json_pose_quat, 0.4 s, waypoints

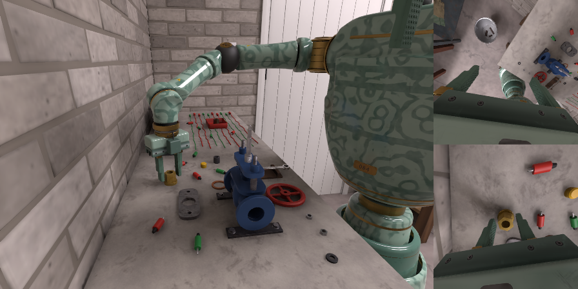R 609 -282 29, 1 0 -100, -99 -17 -1, 43. L 513 231 356, 0 0 -100, 0 -100 0, 110. Base. Camera 771 288 334, -45 -82 -35, -88 48 0
{"right": {"position": [0.609, -0.282, 0.029], "rotation": [0.001, -0.765, 0.644, -0.003], "gripper": 0.043}, "left": {"position": [0.513, 0.231, 0.356], "rotation": [0.000, 1.000, 0.000, -0.001], "gripper": 0.110}, "base": [0.000, 0.000, 0.000]}

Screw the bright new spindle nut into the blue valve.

{"right": {"position": [0.608, -0.283, 0.029], "rotation": [0.004, -0.765, 0.644, -0.002], "gripper": 0.016}}
